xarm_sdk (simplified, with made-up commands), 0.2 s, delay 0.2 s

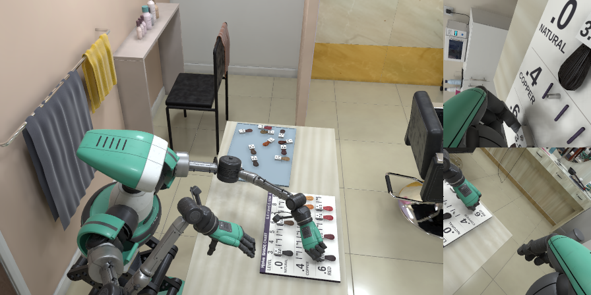R 502 -206 1171, 1 1 -100, 92 38 1, 96, tips 15 -12 123, 21 106 124, 4 106 125, -13 107 122, -28 104 102. L 760 100 866, 56 9 -82, -17 99 0, 11, tips 14 -29 124, 15 -64 125, 7 -45 63, -10 -43 56, -22 -42 51. Base. Camera 736 -1010 2191, -24 76 -61, 96 29 -2
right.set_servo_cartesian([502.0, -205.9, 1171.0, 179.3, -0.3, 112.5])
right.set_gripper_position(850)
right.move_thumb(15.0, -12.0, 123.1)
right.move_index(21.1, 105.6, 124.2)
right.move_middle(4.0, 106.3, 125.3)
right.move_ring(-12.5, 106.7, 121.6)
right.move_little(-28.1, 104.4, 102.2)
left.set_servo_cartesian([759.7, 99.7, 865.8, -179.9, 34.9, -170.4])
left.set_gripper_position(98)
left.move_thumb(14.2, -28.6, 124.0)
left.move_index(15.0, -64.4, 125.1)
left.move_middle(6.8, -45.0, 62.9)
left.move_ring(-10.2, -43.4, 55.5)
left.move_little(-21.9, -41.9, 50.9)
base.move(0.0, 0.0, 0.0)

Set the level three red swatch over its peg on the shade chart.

right.set_servo_cartesian([501.5, -205.7, 1171.4, 179.3, -0.2, 112.5])
right.move_thumb(14.9, -12.0, 123.1)
left.set_servo_cartesian([759.9, 100.1, 865.4, -180.2, 34.9, -170.5])
left.set_gripper_position(106)
left.move_thumb(14.3, -27.9, 123.9)
left.move_index(15.0, -65.8, 125.2)
left.move_middle(6.7, -45.0, 62.9)
left.move_ring(-10.5, -42.9, 55.7)
left.move_little(-21.4, -41.9, 50.9)
base.move(0.0, 0.1, 0.0)
